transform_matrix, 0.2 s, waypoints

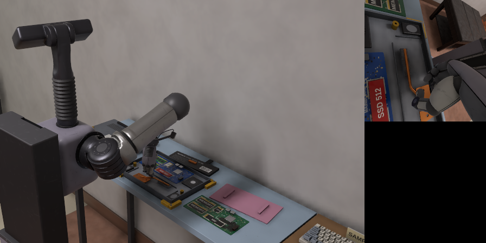R 416 -22 52, 27 13 -96, -83 -47 -30, 10, tips 14 23 91, 15 55 91, 5 37 62, -8 34 55. Base. Camera -699 -1060 991, 70 57 -43, 64 -77 3
matrix: 0.486 -0.833 0.266 0.416 -0.874 -0.468 0.132 -0.022 0.015 -0.296 -0.955 0.052; gripper: 0.010; thumb: 0.014 0.023 0.091; index: 0.015 0.055 0.091; middle: 0.005 0.037 0.062; ring: -0.008 0.034 0.055
base: 0.000 0.000 0.000

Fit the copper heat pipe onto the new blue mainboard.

matrix: 0.432 -0.862 0.265 0.412 -0.902 -0.413 0.125 -0.024 0.002 -0.293 -0.956 0.052; thumb: 0.014 0.024 0.090
